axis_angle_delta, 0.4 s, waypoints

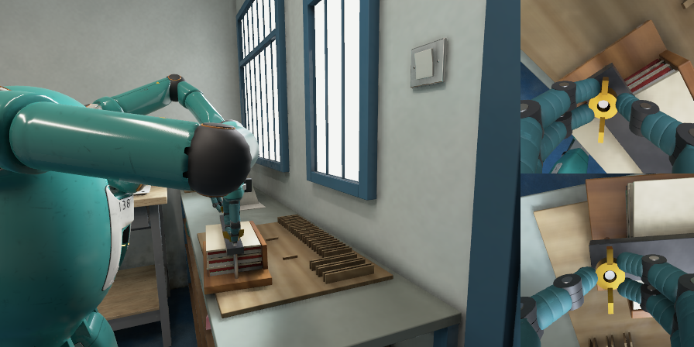R 384 -57 147, -2 2 -100, 7 100 2, 14, tips 0 -16 145, 12 16 146, -12 15 146. L 403 201 147, 0 3 -100, 77 -64 -1, 13, tips 0 15 145, 12 -13 147, -12 -17 146. Base. Camera 285 -734 392, 24 96 -15, 97 -25 -4

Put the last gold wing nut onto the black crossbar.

right position: 0.0 0.0 -0.8; rotation: -0.02 0.01 1.00 28.9; gripper: 0.0; thumb: 0.0 1.2 -0.5; index: 0.0 -1.2 -0.5; middle: 0.0 -0.8 -0.3
left position: 0.0 0.0 -0.8; rotation: -0.04 0.01 -1.00 1.0; gripper: 0.0; thumb: 0.0 -0.9 -0.3; index: 0.0 0.4 -0.1; middle: 0.0 0.9 -0.3
base: 0.0 0.0 0.0
